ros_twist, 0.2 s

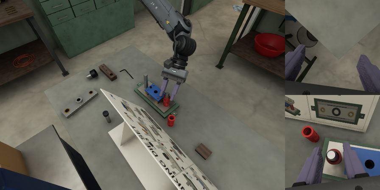R 235 -350 94, 57 -27 -78, -43 -90 0, 38. L 453 -9 307, 9 -13 -99, -97 20 -11, 94. Base. Camera 643 -398 627, -60 -9 -79, -8 100 -5

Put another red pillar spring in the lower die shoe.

right_twist: {linear: {x: 0.013, y: 0.009, z: 0.142}, angular: {x: -0.04, y: -0.01, z: -0.05}}
right_gripper: {position: 0.052}
left_twist: {linear: {x: 0.000, y: 0.000, z: 0.000}, angular: {x: 0.00, y: 0.00, z: 0.00}}
left_gripper: {position: 0.094}
cmd_vel: {linear: {x: 0.000, y: 0.000}, angular: {z: 0.00}}
